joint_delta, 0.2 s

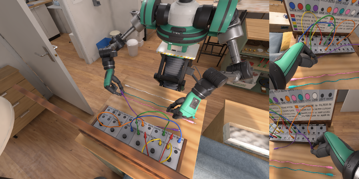R joints 38 44 -28 102 60 -70 60, 546 -157 147, -5 65 -76, 95 -19 -23, 0, tips 13 37 125, 16 57 125, 7 44 66, -10 42 59, -21 40 54. L joints 38 33 -26 102 51 -75 61, 551 108 151, -5 -65 -76, -96 -18 22, 0, tips 14 -39 125, 18 -50 125, 7 -44 73, -9 -40 66, -21 -39 59. Torso joints 337. Base. Camera 877 145 635, -57 -37 -73, -46 88 -8

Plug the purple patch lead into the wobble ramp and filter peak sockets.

Rt501507498i501493498m500500500r500500500l500500500 L508501488501483489501500t500500499i499495501m500500500r500500500l500500500 B500500500
